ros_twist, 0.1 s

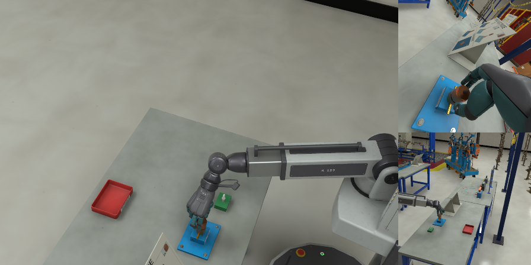R 538 377 929, -1 -1 -100, 3 100 -1, 46, tips 15 17 122, 23 77 123, 6 78 123, -8 30 72, -18 31 64. Camera 158 1344 2378, 29 -66 -70, -88 -47 8

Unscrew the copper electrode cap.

twist: {linear: {x: 0.000, y: 0.000, z: 0.000}, angular: {x: -0.01, y: 0.01, z: -2.05}}
gripper: {position: 0.046}
thumb: {thumb_x: 0.000, thumb_y: 0.000, thumb_z: 0.000}
index: {index_x: 0.000, index_y: 0.000, index_z: 0.000}
middle: {middle_x: 0.000, middle_y: 0.000, middle_z: 0.000}
ring: {ring_x: 0.000, ring_y: 0.005, ring_z: 0.017}
little: {little_x: -0.005, little_y: 0.010, little_z: 0.009}
